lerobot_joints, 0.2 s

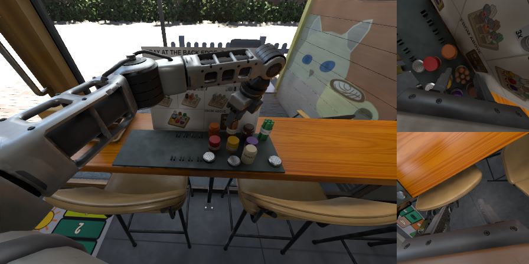R joints 128 70 -117 93 -78 98 20, 422 -416 184, 0 0 -100, 0 -100 0, 70. L joints 90 3 -87 63 75 -100 118, 536 23 97, 13 22 -97, 86 -50 0, 52. Torso joints 480. Base. Head 17 43. Camera 119 25 409, 70 22 -68, 29 -96 0
{"right_j1.pos": 127.7, "right_j2.pos": 70.3, "right_j3.pos": -117.3, "right_j4.pos": 92.7, "right_j5.pos": -77.5, "right_j6.pos": 98.1, "right_j7.pos": 20.4, "right_grip.pos": 64, "left_j1.pos": 90.0, "left_j2.pos": 2.6, "left_j3.pos": -86.7, "left_j4.pos": 62.9, "left_j5.pos": 75.2, "left_j6.pos": -100.3, "left_j7.pos": 118.4, "left_grip.pos": 47, "t1.pos": 480.2, "forward.pos": 0.0, "left.pos": 0.0, "turn_left.pos": 0.0, "pan.pos": 17.1, "tilt.pos": 43.0}

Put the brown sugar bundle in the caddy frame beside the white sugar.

{"right_j1.pos": 127.7, "right_j2.pos": 70.3, "right_j3.pos": -117.3, "right_j4.pos": 92.7, "right_j5.pos": -77.5, "right_j6.pos": 98.1, "right_j7.pos": 20.4, "right_grip.pos": 64, "left_j1.pos": 88.6, "left_j2.pos": 2.7, "left_j3.pos": -87.2, "left_j4.pos": 62.9, "left_j5.pos": 74.3, "left_j6.pos": -99.2, "left_j7.pos": 118.7, "left_grip.pos": 47, "t1.pos": 480.2, "forward.pos": 0.0, "left.pos": 0.0, "turn_left.pos": 0.0, "pan.pos": 17.0, "tilt.pos": 43.0}
